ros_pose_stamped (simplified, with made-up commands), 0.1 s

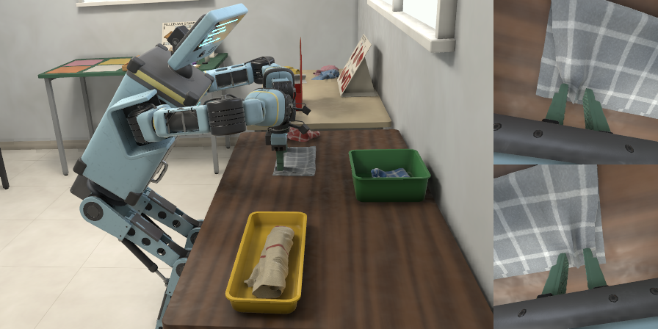R 486 -136 22, 0 4 -100, -1 -100 -4, 24. L 492 40 22, 0 -2 -100, -1 -100 2, 24. Base. Camera 582 -1757 645, -12 93 -35, 99 11 -6
right_pose: {position: {x: 0.4857, y: -0.1362, z: 0.0224}, orientation: {x: -1.000, y: 0.005, z: 0.002, w: 0.021}}
right_gripper: {position: 0.0236}
left_pose: {position: {x: 0.4916, y: 0.0400, z: 0.0224}, orientation: {x: 1.000, y: -0.006, z: 0.001, w: 0.011}}
left_gripper: {position: 0.0236}
base: {forward: 0.0000, left: 0.0000, turn_left: 0.000}

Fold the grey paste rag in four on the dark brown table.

right_pose: {position: {x: 0.4860, y: -0.1412, z: 0.0224}, orientation: {x: -1.000, y: 0.005, z: 0.002, w: 0.021}}
right_gripper: {position: 0.0364}
left_pose: {position: {x: 0.4923, y: 0.0450, z: 0.0224}, orientation: {x: 1.000, y: -0.006, z: 0.001, w: 0.011}}
left_gripper: {position: 0.0365}
